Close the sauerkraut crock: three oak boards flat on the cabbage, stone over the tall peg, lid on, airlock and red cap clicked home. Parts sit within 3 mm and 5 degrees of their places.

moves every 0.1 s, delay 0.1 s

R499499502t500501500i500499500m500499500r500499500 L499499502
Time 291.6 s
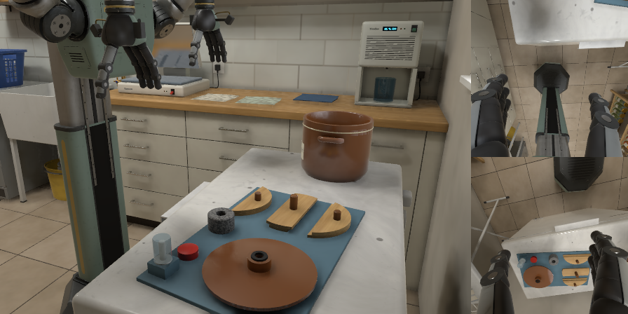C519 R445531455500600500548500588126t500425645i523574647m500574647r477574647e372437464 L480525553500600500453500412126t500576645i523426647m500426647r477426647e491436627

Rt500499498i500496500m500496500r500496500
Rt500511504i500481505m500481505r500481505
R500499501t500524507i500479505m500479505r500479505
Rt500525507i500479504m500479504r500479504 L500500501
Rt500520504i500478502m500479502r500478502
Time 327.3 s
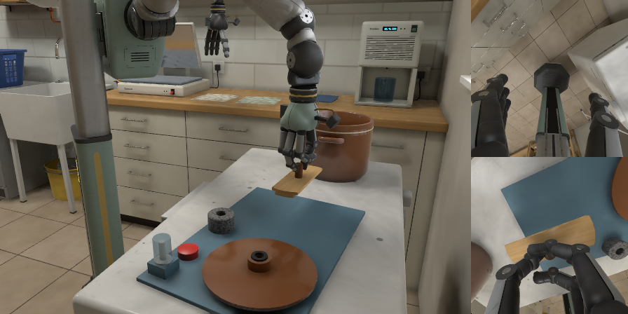C519 R540575451501600500428500431013t500484645i523482618m500515644r477482618e479456465 L486525638500600500545500411126t500576645i523426647m500426647r477426647e432435690

R513461526500498501500
R513467526500498500500
R513471526500498500500
R514476527500498500500
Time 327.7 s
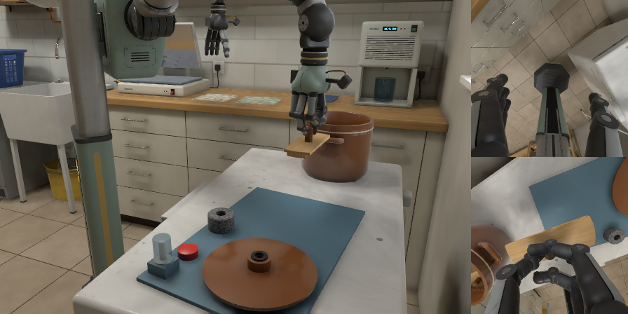C519 R547557462500600499430500429013t500484645i523482618m500515644r477482618e480447471 L486525639500600500545500411126t500576645i523426647m500426647r477426647e432435690

R515480528501498500500
R516483531
R517486532500498500500
R517490534
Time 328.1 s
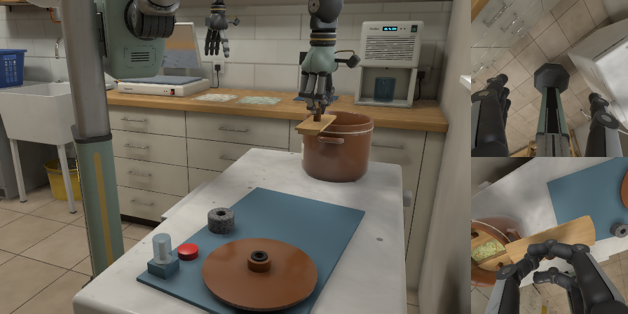C519 R554548474500600500432500426013t500484645i523482618m500515644r477482618e484444477 L486525638500600500545500411126t500576645i523426647m500426647r477426647e432435690

R518493535500498500500
R519497537
R521500539501498499500
R523502542500498499500
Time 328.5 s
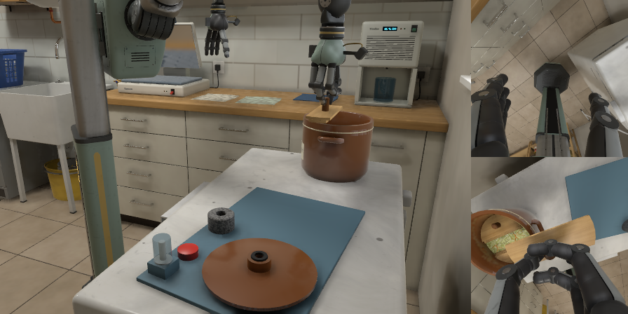C519 R563544492499600499434499425013t500484645i523482618m500515644r477482618e492443484 L486525638500600500545500411126t500576645i523426647m500426647r477426647e432435690

R524503544500498499500
R522503541
R518502536501499500500
R513501527500499500500
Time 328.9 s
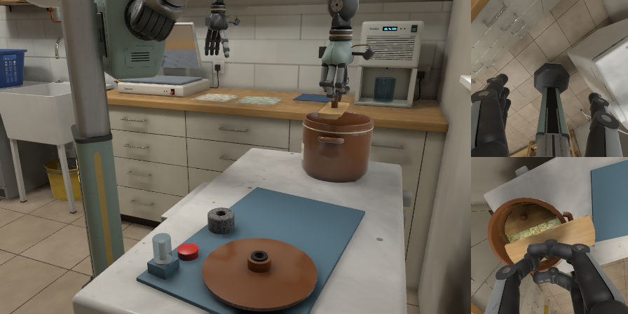C519 R574546510500600499436500423013t500484645i523482618m500515644r477482618e503444496 L486525639500600500545500411126t500576645i523426647m500426647r477426647e432435690

R509500519
R503499509
R499499502501500499500
hold
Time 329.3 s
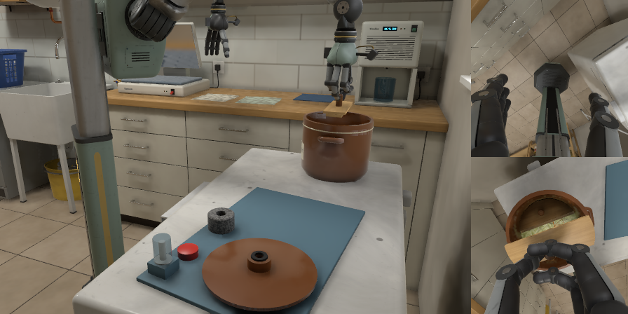C519 R579547519500600499437499422013t500484645i523482618m500515644r477482618e508445503 L486525639500600500545500411126t500576645i523426647m500426647r477426647e432435690

hold
R499506501
R499514501
R498520500
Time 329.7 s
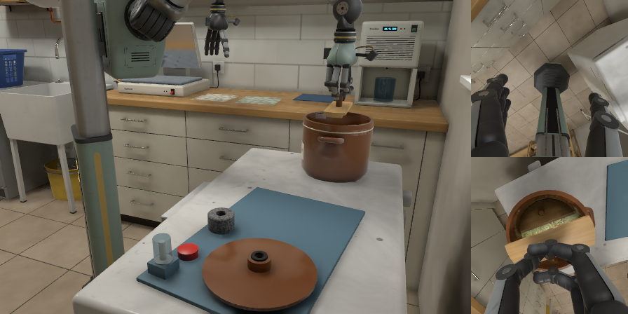C519 R579548519500600500437500422013t500484645i523482618m500515644r477482618e508445502 L486525638500600500545500411126t500576645i523426647m500426647r477426647e432435690

R498523500500500500500
R498525500
R499523500
R498519500
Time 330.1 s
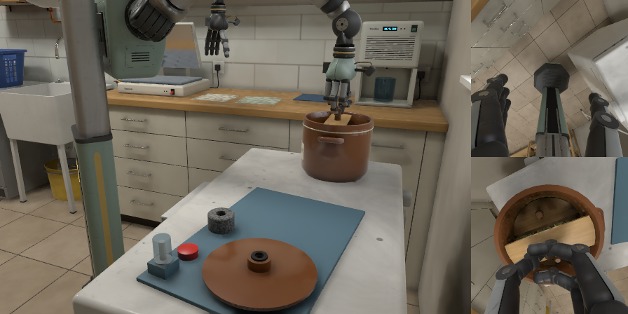C519 R579559519500600500437500422013t500484645i523482618m500515644r477482618e511450502 L486525638500600500545500411126t500576645i523426647m500426647r477426647e432435690

R498514501
R498507501
hold
hold
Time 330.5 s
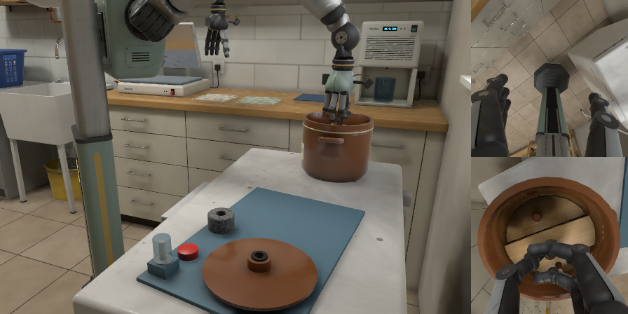C519 R579566519500600500437500422013t500484645i523482618m500515644r477482618e513454501 L486525638500600500545500411126t500576645i523426647m500426647r477426647e432435690

hold
R498499500
R499500500
R499502500500500501500
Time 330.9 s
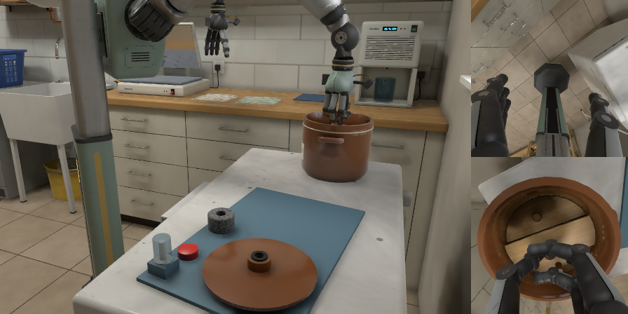C519 R579566519500600500437500422013t500484645i523482618m500515644r477482618e513454501 L486525638500600500545500411126t500576645i523426647m500426647r477426647e432435690

R498502501
R498502501
R499502501
R499502500
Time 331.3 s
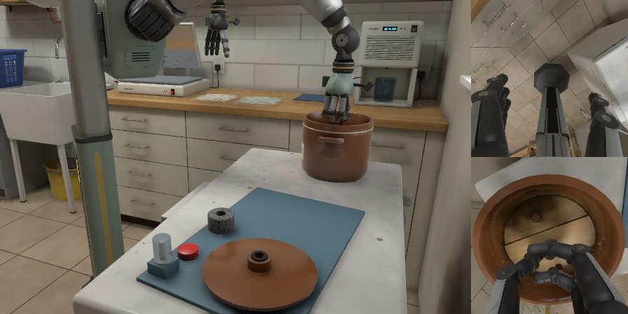C519 R579568519499600500437499422013t500484645i523482618m500515644r477482618e514455502 L486525638500600500545500411126t500576645i523426647m500426647r477426647e432435690

R498502500
hold
R498498500
hold
hold
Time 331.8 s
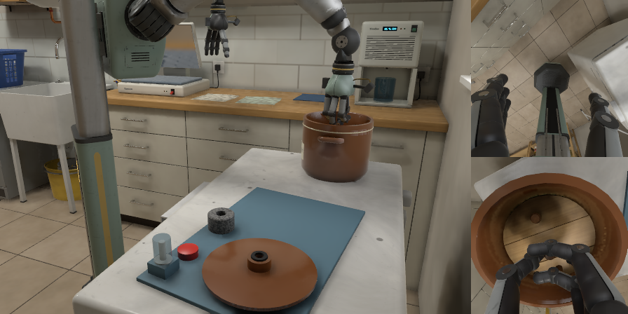C519 R579568519499600500437499422013t500485645i523482618m500515644r477482618e514456502 L486525638500600500545500411126t500576645i523426647m500426647r477426647e432435690

R499499501
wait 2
Rt500498500i500503504m500495499r500503504
R498498500t500494500i500529526m500505503r500529526
R498497500t500489499i500534526m500510503r500534526
R498497500t500486499i500533520m500515503r500533520
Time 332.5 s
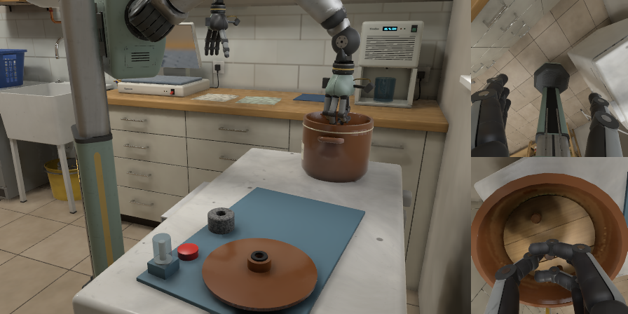C519 R579568519499600500437499422015t500482645i523487625m500515645r477487625e514455502 L486525638500600500545500411126t500576645i523426647m500426647r477426647e432435690

R498494501t500487500i500528509m500513501r500528509
R498486501t500488500i500522504m500511500r500522504
R498477499t500489500i500519502m500510499r500519502
R493472495t500489500i500515500m500510499r500515500
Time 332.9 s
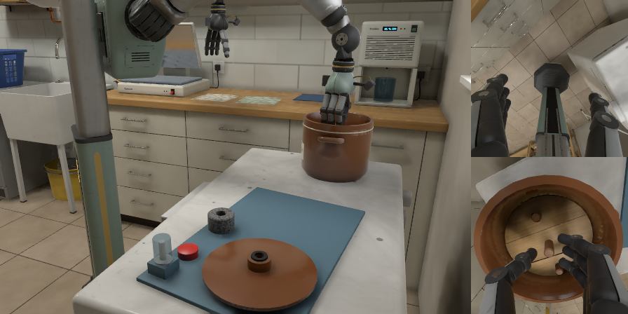C519 R579565519499600500437499422044t500469645i523525646m500530647r477525646e513454502 L486525638500600500545500411126t500576645i523426647m500426647r477426647e432435690

R488472490t500488500i500513500m500511500r500513500
R482479483t500488500i500512500m500511500r500512500
R476487476t500490500i500509500m500509500r500509500
R469493468i500506500r500506500
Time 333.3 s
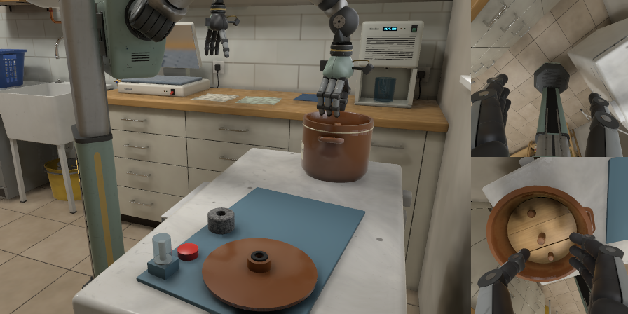C519 R575555514499600500437500422068t500457645i523542647m500542647r477542647e507448497 L486525639500600500545500411126t500576645i523426647m500426647r477426647e432435690

R463497462
R459501459
R457503458
R457506458
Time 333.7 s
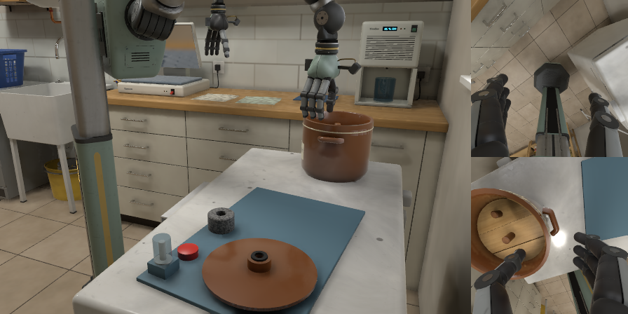C519 R562554500499600500437500422079t500451645i523547647m500547647r477547647e493445483 L486525638500600500545500411126t500576645i523426647m500426647r477426647e432435690

R458509458
R458512458
R458515457499500500500
R459517458
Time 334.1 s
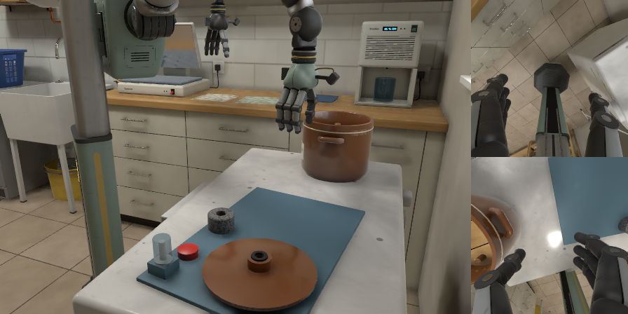C519 R542558479499600500437500422079t500451645i523548647m500548647r477548647e478445472 L486525638500600500545500411126t500576645i523426647m500426647r477426647e432435690

R460518459
R460519460500500500500
R460519460
R460519459
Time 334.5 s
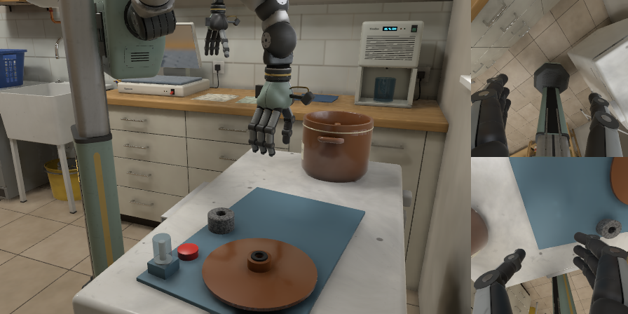C519 R525567461500600500437500422079t500451645i523548647m500548647r477548647e467445467 L486525638500600500545500411126t500576645i523426647m500426647r477426647e432435690

R459519459
R461519461
R463518463
R468515468
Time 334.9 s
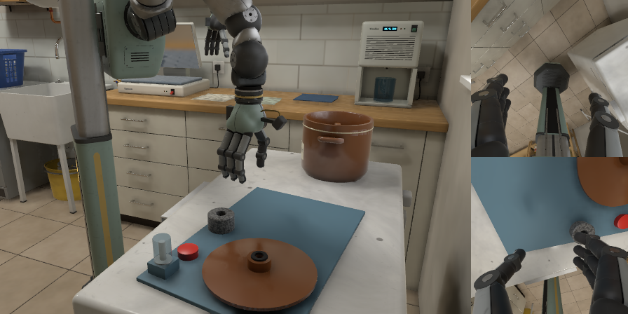C519 R509576443500600500437500422079t500451645i523548647m500548647r477548647e461446464 L486525638500600500545500411126t500576645i523426647m500426647r477426647e432436690

R473512473
R480509481
R485506487
R491502493
